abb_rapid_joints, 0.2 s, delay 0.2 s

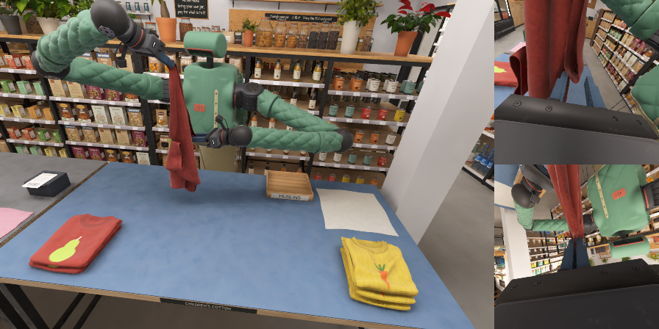R joints 112 35 -83 97 -15 93 -71, 592 -16 611, -69 44 -57, -54 -84 0, 3. L joints 66 60 -69 134 139 -33 -58, 527 35 316, -15 -97 -17, -99 15 0, 32. Torso joints 651. Base. Camera 1426 316 711, -87 -5 -49, -9 100 5
T_ROB_R: MoveAbsJ [111.9,35.5,-82.7,97.0,-15.1,93.1,-71.4], vmax, fine, tool0;
T_ROB_R: g_MoveTo 3.1;
T_ROB_L: MoveAbsJ [66.2,59.7,-68.8,133.5,138.5,-33.1,-58.0], vmax, fine, tool0;
T_ROB_L: g_MoveTo 31.9;
Set_torso [651.1];
Set_base [0.0,0.0,0.0];

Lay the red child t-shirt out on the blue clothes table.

T_ROB_R: g_MoveTo 5.7;
T_ROB_L: MoveAbsJ [66.4,59.6,-68.7,133.4,138.5,-33.2,-57.7], vmax, fine, tool0;
